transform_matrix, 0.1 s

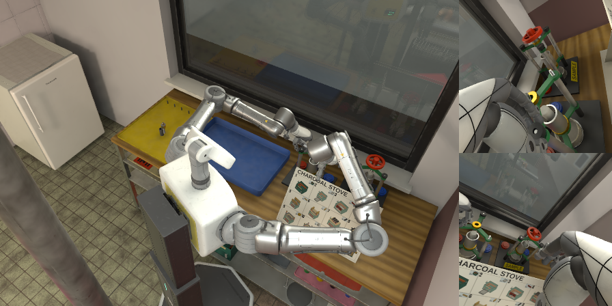R 533 -177 1255, 0 0 -100, 100 0 0, 104, tips 9 -10 133, 25 112 135, 6 113 135, -11 113 131. L 692 103 1035, -1 1 -100, -84 55 1, 21, tips 16 -34 133, 25 -71 135, 6 -72 135, -11 -43 66. Base. Camera -335 -732 2407, 39 55 -74, 81 -58 -1
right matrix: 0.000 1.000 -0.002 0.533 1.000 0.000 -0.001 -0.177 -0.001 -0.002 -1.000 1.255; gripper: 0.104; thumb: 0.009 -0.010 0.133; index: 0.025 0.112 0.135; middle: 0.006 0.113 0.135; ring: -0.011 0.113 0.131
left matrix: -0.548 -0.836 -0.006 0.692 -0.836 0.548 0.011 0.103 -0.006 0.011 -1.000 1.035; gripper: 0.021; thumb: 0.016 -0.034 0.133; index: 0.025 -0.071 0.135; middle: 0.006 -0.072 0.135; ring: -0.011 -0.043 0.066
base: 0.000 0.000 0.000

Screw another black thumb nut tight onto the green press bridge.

right matrix: 0.000 1.000 -0.002 0.533 1.000 0.000 0.001 -0.177 0.001 -0.002 -1.000 1.255; middle: 0.007 0.113 0.135
left matrix: -0.843 -0.538 0.001 0.692 -0.538 0.843 0.003 0.103 -0.002 0.002 -1.000 1.036; gripper: 0.006; thumb: 0.016 -0.044 0.130; index: 0.024 -0.065 0.133; middle: 0.006 -0.067 0.133; ring: -0.011 -0.044 0.063
